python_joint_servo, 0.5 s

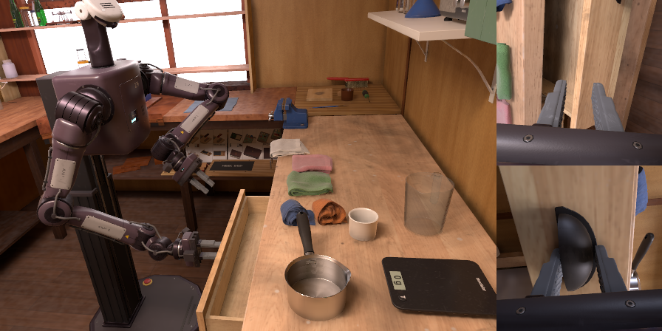R joints -27 13 -25 85 36 31 -71, 423 -202 769, 100 -4 2, -2 0 100, 33. L joints 73 16 -132 127 46 -93 -5, 359 -27 911, 75 -15 -65, -66 0 -75, 27. Torso joints 753. Base. Camera 684 -1155 1514, -14 90 -42, 99 12 -7
right.servo_j([-0.473, 0.226, -0.433, 1.480, 0.622, 0.545, -1.238])
right.gripper.move(0.033)
left.servo_j([1.281, 0.279, -2.298, 2.210, 0.804, -1.627, -0.092])
left.gripper.move(0.027)
torso.move(0.753)
base.move(0.000, 0.000, 0.000)

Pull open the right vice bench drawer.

right.servo_j([-0.602, 0.239, -0.443, 1.528, 0.671, 0.622, -1.224])
right.gripper.move(0.000)
left.servo_j([1.284, 0.275, -2.301, 2.211, 0.803, -1.630, -0.087])
